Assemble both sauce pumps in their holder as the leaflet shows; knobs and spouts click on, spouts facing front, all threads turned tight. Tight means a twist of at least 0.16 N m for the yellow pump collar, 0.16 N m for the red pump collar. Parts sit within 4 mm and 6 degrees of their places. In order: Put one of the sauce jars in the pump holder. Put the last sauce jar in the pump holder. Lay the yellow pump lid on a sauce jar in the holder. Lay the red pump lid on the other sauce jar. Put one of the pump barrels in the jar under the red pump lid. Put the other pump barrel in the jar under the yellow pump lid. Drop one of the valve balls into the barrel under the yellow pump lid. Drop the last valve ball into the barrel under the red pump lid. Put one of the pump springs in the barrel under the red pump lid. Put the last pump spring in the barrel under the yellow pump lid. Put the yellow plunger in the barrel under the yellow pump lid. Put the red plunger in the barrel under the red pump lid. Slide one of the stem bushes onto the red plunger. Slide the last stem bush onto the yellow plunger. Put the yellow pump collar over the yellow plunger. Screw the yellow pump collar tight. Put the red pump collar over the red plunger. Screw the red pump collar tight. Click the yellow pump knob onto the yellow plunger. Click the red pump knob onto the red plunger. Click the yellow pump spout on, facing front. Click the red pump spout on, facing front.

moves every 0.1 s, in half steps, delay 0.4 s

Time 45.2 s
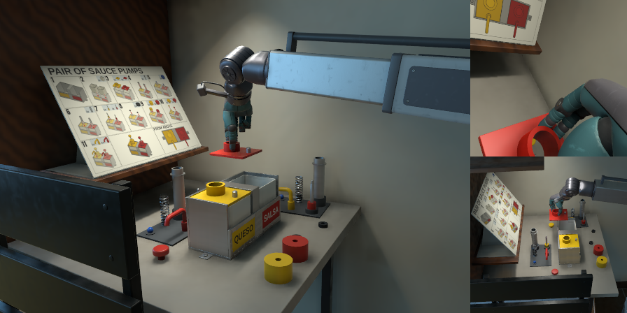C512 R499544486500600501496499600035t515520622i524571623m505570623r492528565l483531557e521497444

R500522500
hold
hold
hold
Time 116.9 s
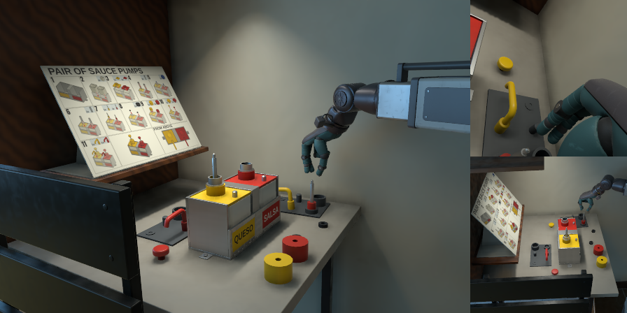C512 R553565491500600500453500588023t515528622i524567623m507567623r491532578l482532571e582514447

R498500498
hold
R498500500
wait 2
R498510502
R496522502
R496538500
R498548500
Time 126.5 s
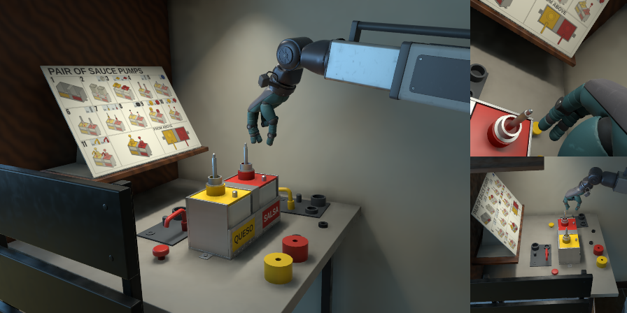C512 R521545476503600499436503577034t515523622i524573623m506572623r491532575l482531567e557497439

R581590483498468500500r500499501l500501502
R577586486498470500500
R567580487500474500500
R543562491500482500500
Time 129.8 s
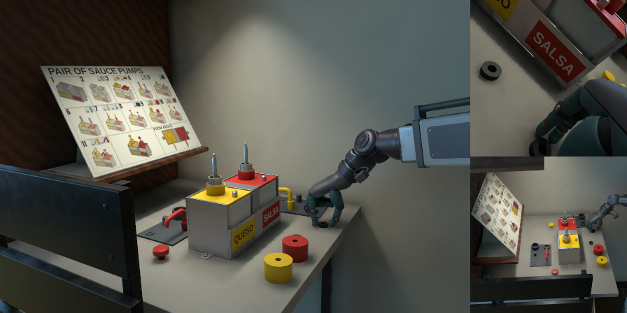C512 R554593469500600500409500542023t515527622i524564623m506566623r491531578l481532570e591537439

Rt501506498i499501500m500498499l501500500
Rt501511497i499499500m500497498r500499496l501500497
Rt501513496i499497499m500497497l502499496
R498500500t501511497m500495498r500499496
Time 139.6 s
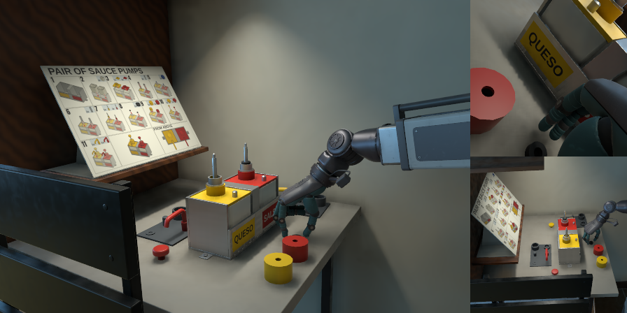C512 R533592450500600500401500517034t515523622i524572623m506572623r492531578l482532570e576537430

hold
Rt500501500i500499500m500499500
Rt500504500i500496500m500495500
hold
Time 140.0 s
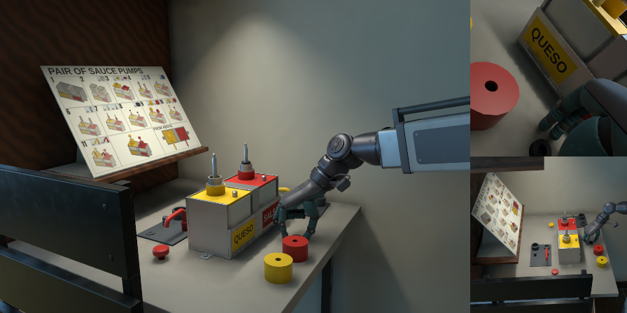C512 R533593450500600500401500517034t515523622i524572623m506572623r492531578l482532570e576537430

Rt500504500i500496500m500495500
Rt500504500i500496500m500495500
Ri500496500m500495500
Rt500504500i500496500m500495500
Rt500504500i500496500m500495500
Rt500499500i500495499m500501500
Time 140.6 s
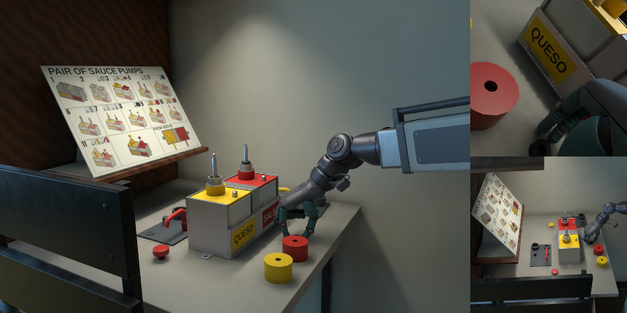C512 R533593450500600500401500517025t515527622i524568623m506567623r492531578l482532570e576537430

Rm500501500
Ri500499500
Rt500507499m500496499l501500500
Rt501511498i499498500m500493498r500499496l501499497
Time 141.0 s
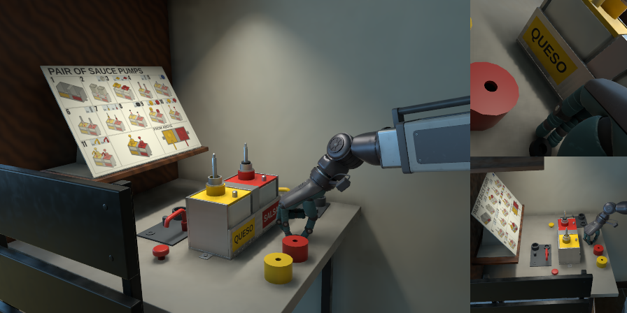C512 R533593450500600500401500517019t515529622i524563623m506562623r492531578l482532570e576537430

Rt501511497l502499496
R498498500i499496499m500493498r500499496
R498484500t500509497r500499496l502500496
R498462500r500499496l501499496
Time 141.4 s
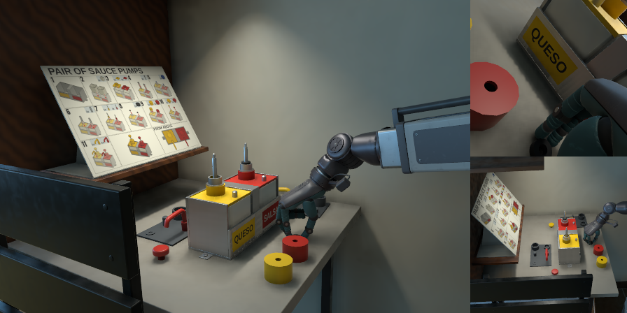C512 R533593450500600500401500517017t515529622i524562623m506563623r492531578l482532570e576537430

R498428500m499493497r500499496l501499496
R496400500r500499496l501499496
R484386502r500499496l501500497
R470382501r500499496l501500497
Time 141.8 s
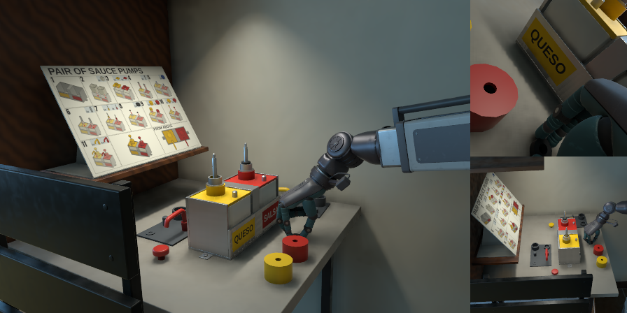C512 R533591450500600500401500517016t516530622i523561622m507562623r492530573l483531565e576534430

R450386499r500499496
R430396499
R409408500r500500497l500501499
R399420499
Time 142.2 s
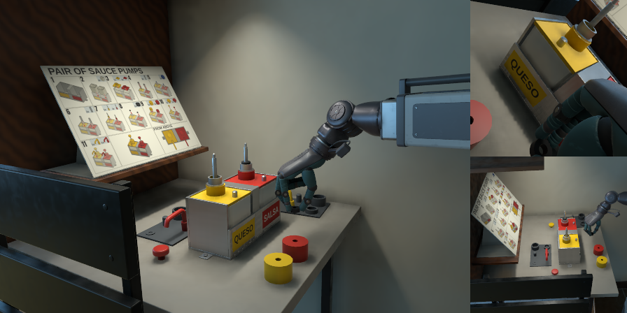C512 R531568450500600500401500517016t516530622i523561622m506562623r492528569l484530560e573515429

R393426497
R393432497
R397444499r499501498
R405460500
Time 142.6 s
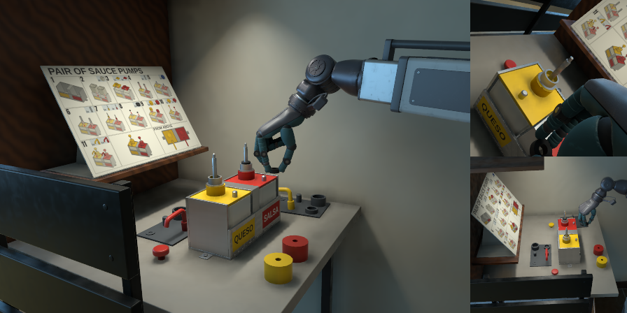C512 R518549450500600500401500517016t516530622i523561622m506562623r492528566l484530558e562501431

R438492501
R474522499
R496522500
hold
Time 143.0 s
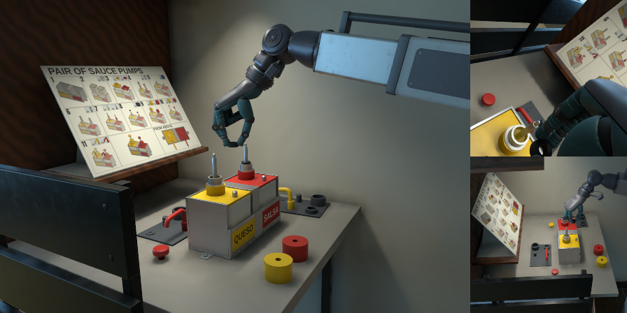C512 R492533449501600500401501517016t516530622i523561622m506562623r492528565l483531557e536486433

R500502502t499510498r500500498
hold
hold
hold
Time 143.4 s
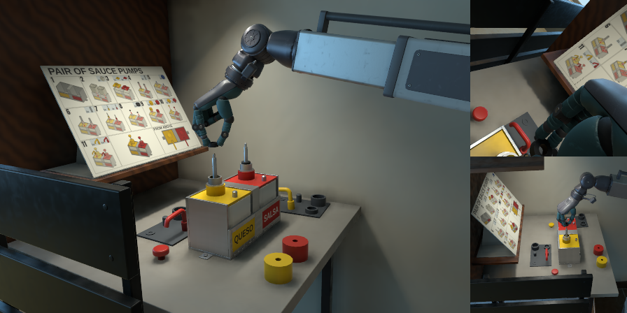C512 R486535449500600500401500517016t516530622i523561622m506562623r492529565l483531557e533489433

R500500502
R502500502
hold
hold
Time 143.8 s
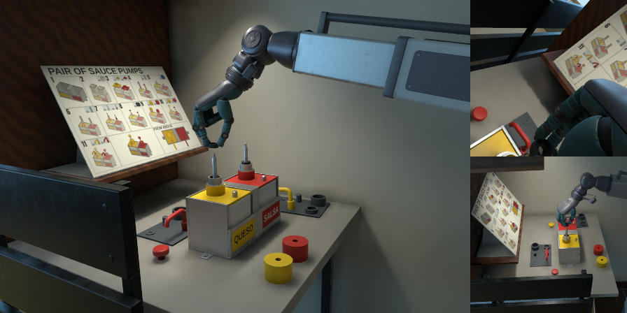C512 R486535449500600500401500517016t515530623i523561622m506562623r492529564l483531557e533489433

hold
hold
R498504500
R498506500
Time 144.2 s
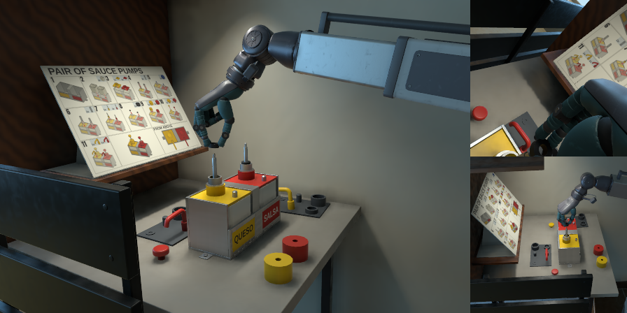C512 R487535449500600500401500517016t515530623i523561622m506562623r492529564l483531557e534489433

R500508500
R500510498
R500512498
R500512500
R500510502
R500510502t500511496i500498500
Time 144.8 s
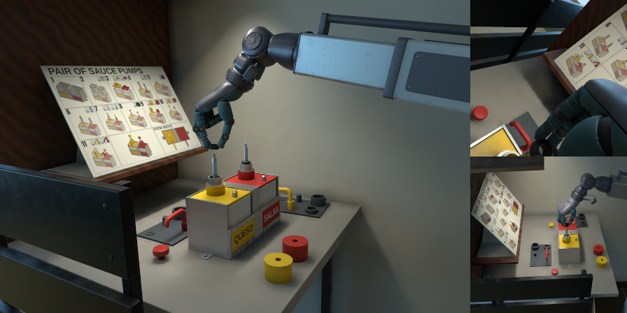C512 R487536449500600500401500517016t515530623i523561622m506562623r492529564l483531557e534490433

R498510500
R498510500
R498510502
R500510502
